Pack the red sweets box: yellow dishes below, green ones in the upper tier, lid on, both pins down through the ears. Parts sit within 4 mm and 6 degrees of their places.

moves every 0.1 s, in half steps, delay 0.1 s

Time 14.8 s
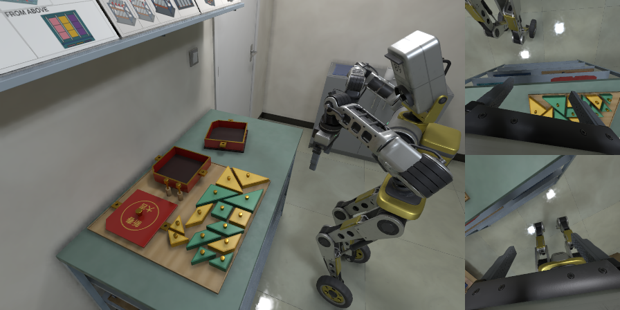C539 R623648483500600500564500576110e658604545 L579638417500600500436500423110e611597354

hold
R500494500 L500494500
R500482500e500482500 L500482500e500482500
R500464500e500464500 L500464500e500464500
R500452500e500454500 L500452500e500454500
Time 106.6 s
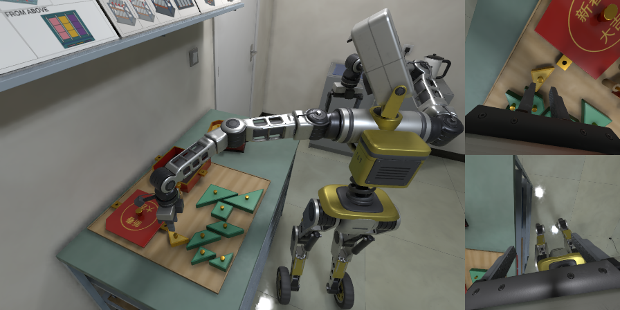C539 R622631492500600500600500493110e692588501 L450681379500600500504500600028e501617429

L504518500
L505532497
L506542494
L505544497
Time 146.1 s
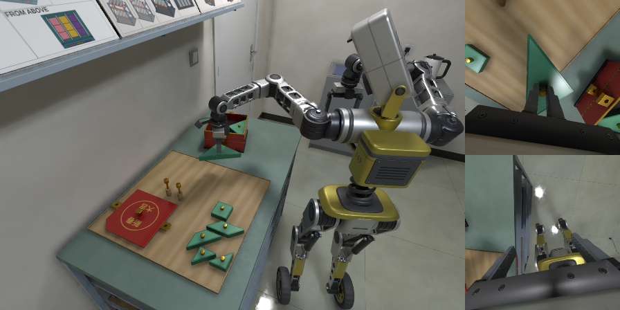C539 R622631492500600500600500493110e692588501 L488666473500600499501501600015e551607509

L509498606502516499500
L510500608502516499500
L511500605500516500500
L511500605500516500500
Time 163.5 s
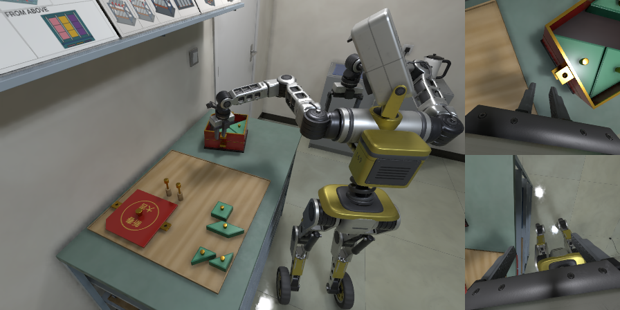C539 R622631492500600500600500493110e692588501 L487671494490598515583500556027e560609512

L507500385494508497500
L507500385495508496500
L507500385495508496500
L508500384494508497500
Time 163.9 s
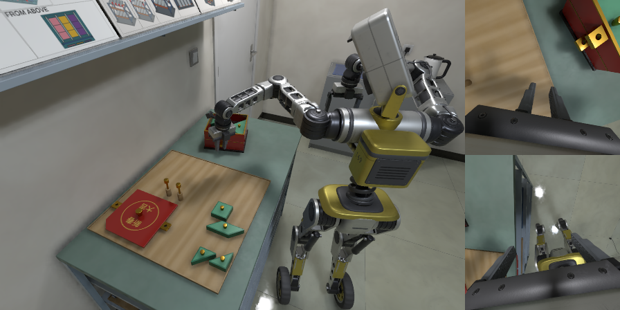C539 R622631492500600500600500493110e692588501 L489671469493599512586500551027e548609508

L509500386494508497500
L509500386495508498500
L507502385495508498500
L507502385494506497500
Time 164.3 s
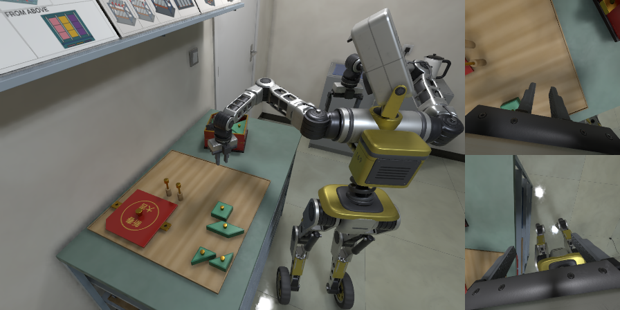C539 R622631492500600500600500493110e692588501 L491671445495600508589500546027e533610500

L507500385494508497500
L508500384495508498500
L508500384495508498500
L507504385495508498500
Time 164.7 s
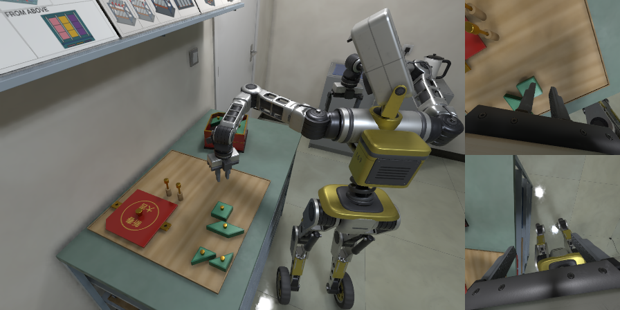C539 R622631492500600500600500493110e692588501 L493671420498600505591500541027e517611486

L508512387495508498500
L509522391495506498500
L507534399495506498500
L504540414495506498500
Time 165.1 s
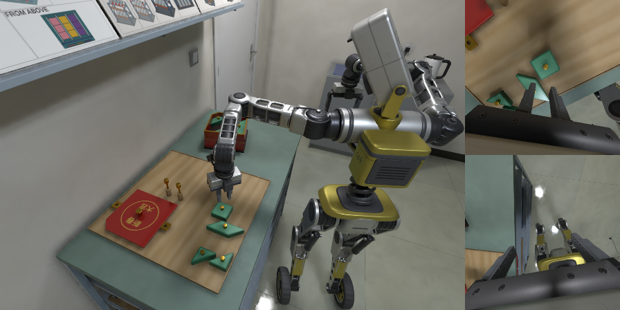C539 R622631492500600500600500493110e692588501 L494675397499600502593500536027e506612467

L502536440
L503526467497502499500
L502512487
hold
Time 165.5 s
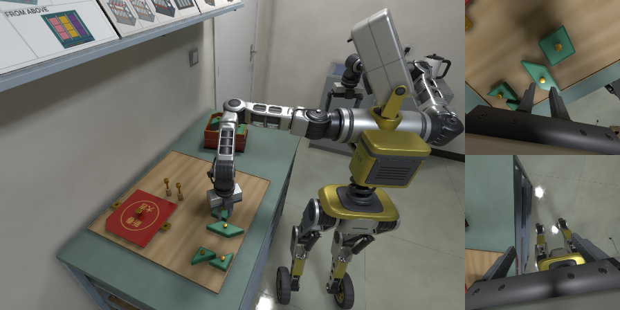C539 R622631492500600500600500493110e692588501 L495681388500600500594500534027e503613458

hold
L500512500
L499526498
L499544498
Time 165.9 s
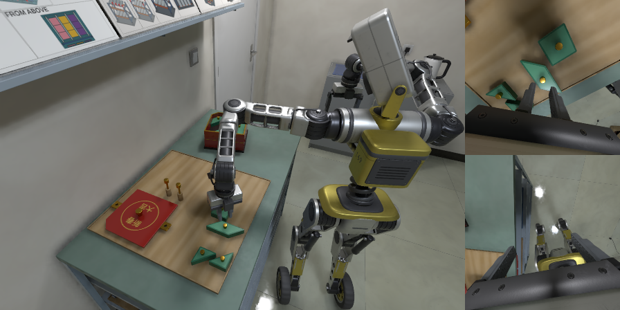C539 R622631492500600500600500493110e692588501 L495684388500600500594500534027e503613458

L499554498
L500550500
L500538500
L500526500
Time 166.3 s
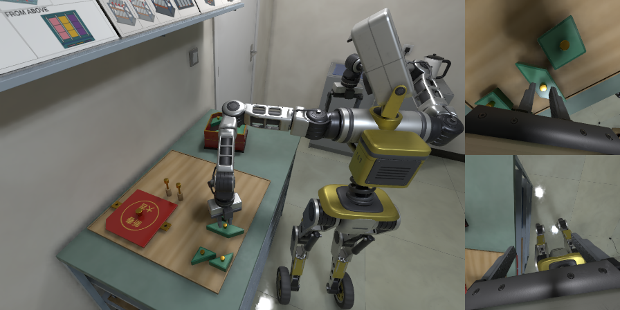C539 R622631492500600500600500493110e692588501 L495694388500600500594500534027e502613455

L500518500
L500510500
hold
hold
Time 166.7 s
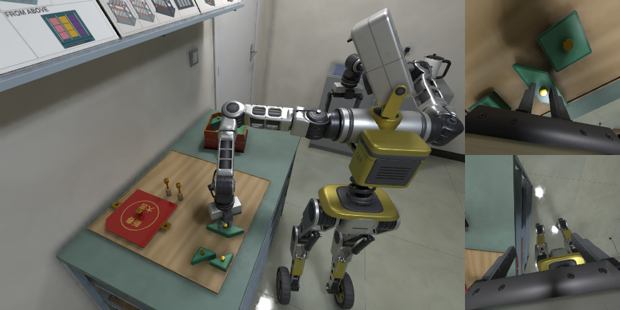C539 R622631492500600500600500493110e692588501 L495696388500600500594500534027e502613454

L500500500499498503472
hold
L500500500500500500500
hold
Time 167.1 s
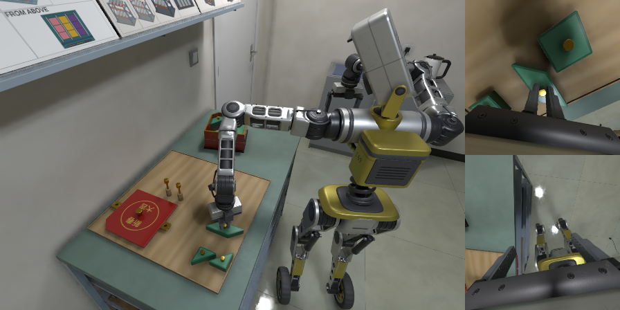C539 R622631492500600500600500493110e692588501 L495696388499600500594501534015e502613454

hold
hold
L500482500
L500460500
L501436502
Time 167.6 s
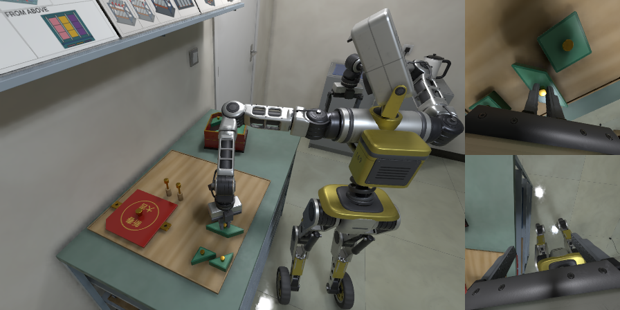C539 R622631492500600500600500493110e692588501 L495694388500600500594501534015e502613455

L499420507
L498418526e509504543
L494428548500498500500e519508556
L491442568500496500500e523504569
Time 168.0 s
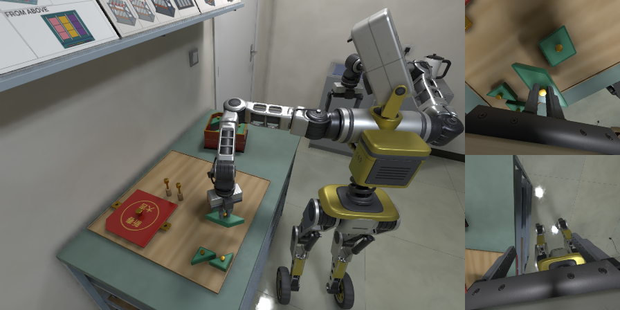C539 R622631492500600500600500493110e692588501 L494678391499600499594501535015e505614464

L490452583502496499500
L490462592502496499500
L490470596500494500500
L491480598500494500500
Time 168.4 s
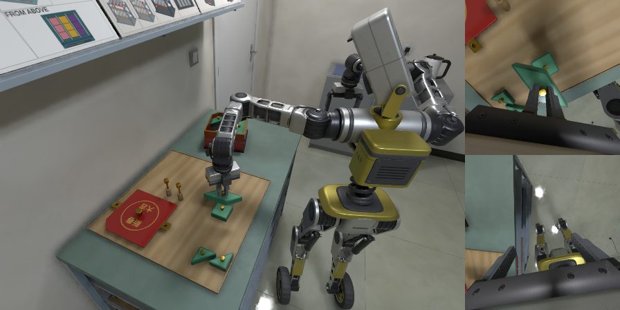C539 R622631492500600500600500493110e692588501 L492668409499600500593501538015e514613481

L492488600502496499500
L493494601502496499500
L493498601500496500500
L496500602500496500500e571506560
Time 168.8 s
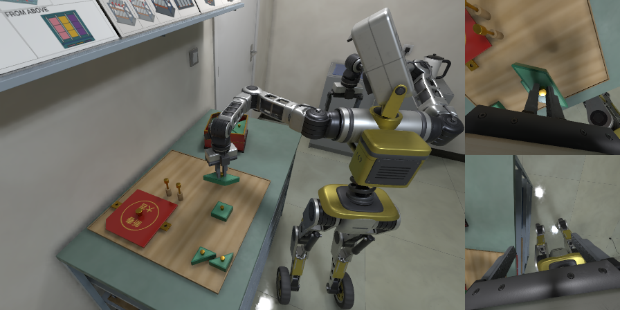C539 R622631492500600500600500493110e692588501 L490666431500600500591500541015e527613496

L497500604500496500500e570508551
L498500606502494499500e569504545
L500500606
L500500606500496500500
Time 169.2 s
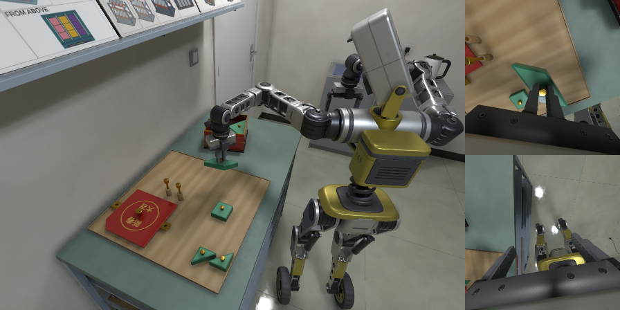C539 R622631492500600500600500493110e692588501 L490666453500600499590500544015e542614506

L503500607500494500500
L503500607
L506500608503496501500
L507500607503496501500
